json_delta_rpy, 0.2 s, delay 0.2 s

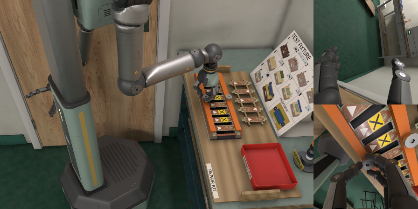R 406 -275 855, -1 -1 -100, 58 -81 0, 23, tips 0 -16 144, 23 6 143, 0 24 148, -23 8 143. L -218 254 655, -87 -17 -47, -50 39 77, 126, tips 0 76 145, 23 -74 147, 0 -74 147, -23 -74 147. Base. Camera -353 -1021 1845, 39 58 -71, 85 -53 3

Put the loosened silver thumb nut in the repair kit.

{"right": {"position": {"x": -0.6, "y": -1.7, "z": 0.1}, "rotation": {"roll": 0.6, "pitch": 0.2, "yaw": 25.6}, "grip": 0.06, "thumb": {"thumb_x": 0.0, "thumb_y": -1.6, "thumb_z": 0.5}, "middle": {"middle_x": 0.0, "middle_y": 1.6, "middle_z": -0.9}}}
